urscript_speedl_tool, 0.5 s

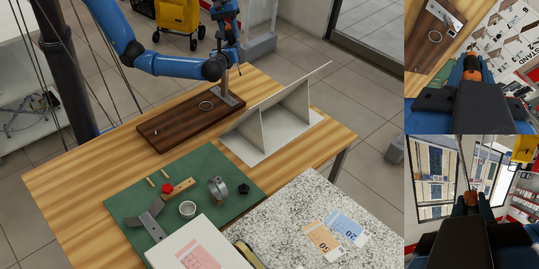R 108 781 1213, 36 18 92, -89 35 28, 29. L 100 748 1227, 27 92 -29, 89 -35 -29, 33. Base. Camera 1073, -1 72 69, 100 1 0

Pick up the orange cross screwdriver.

speedl(in_tool([0.000, 0.001, -0.001, 0.00, 0.00, 0.00]), a=5) # right
rq_move(104) # right
speedl(in_tool([0.000, 0.001, 0.000, 0.00, 0.00, 0.00]), a=5) # left
rq_move(255) # left
set_base([0.000, 0.000, 0.000])
